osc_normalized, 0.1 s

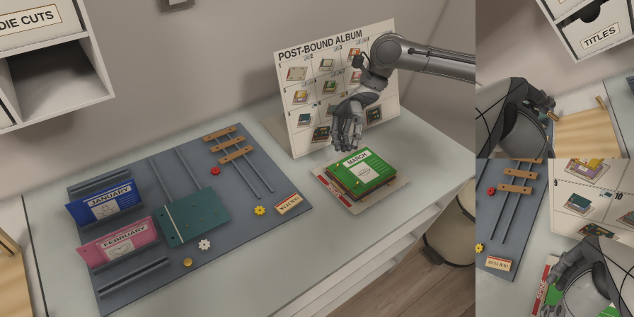R 397 -500 903, -43 70 -57, 64 -21 -74, 29, tips 15 28 134, 25 73 136, 6 73 135, -12 74 131. L 673 250 1167, 0 0 -100, -100 0 0, 104, tips 9 10 133, 25 -112 135, 7 -113 135, -11 -113 131. Base. Camera 280 118 1473, 40 -54 -74, -81 -59 0

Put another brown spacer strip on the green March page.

[0.075, 0.107, 0.005, -0.050, -0.105, 0.107, 0.44, 0.000, 0.000, 0.000, 0.000, 0.000, 0.000, 0.000, 0.000, 0.000, 0.000, 0.000, 0.000, 0.000, 0.000, 0.000, 0.000, 0.000, 0.000, -1.00, 0.000, 0.000, 0.000, 0.000, 0.000, 0.000, 0.000, 0.000, 0.000, 0.000, 0.000, 0.000, 0.000, 0.000, 0.000]
